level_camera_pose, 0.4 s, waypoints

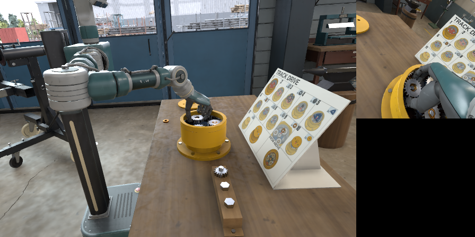R 55 345 786, -6 99 13, 92 0 38, 46, tips 16 17 125, 24 79 126, 6 77 125, -10 43 56, -22 42 51. Base. Camera 453, -2 40 92, 100 6 0
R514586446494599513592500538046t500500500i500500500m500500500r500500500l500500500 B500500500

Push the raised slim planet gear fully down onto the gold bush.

R513587446495599514595500532031t500509499i499495500m500496500l501499500
